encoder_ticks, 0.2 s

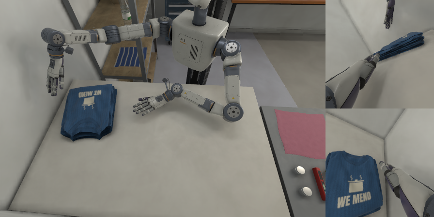R joints 94 35 -52 41 65 -91 -4, 710 -395 1006, -18 3 -98, 98 11 -17, 28, tips 56 104 74, 27 144 97, 5 150 106, -18 145 97, -40 123 85. L joints 61 33 -87 121 -4 -59 86, 523 -46 802, 43 -38 -82, -78 31 -55, 28, tips 55 -104 74, 27 -143 97, 4 -150 106, -17 -145 98, -40 -123 85. Torso joints 544. Base. Camera 891 364 1641, -43 -33 -84, -58 81 -2
3116,2448,1451,2515,2791,1015,1999,28,56,104,74,27,144,97,5,150,106,-18,145,97,-40,123,85,2747,2420,1060,3423,2006,1381,3027,28,55,-104,74,27,-143,97,4,-150,106,-17,-145,98,-40,-123,85,544,0,0,2048

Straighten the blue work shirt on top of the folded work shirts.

done
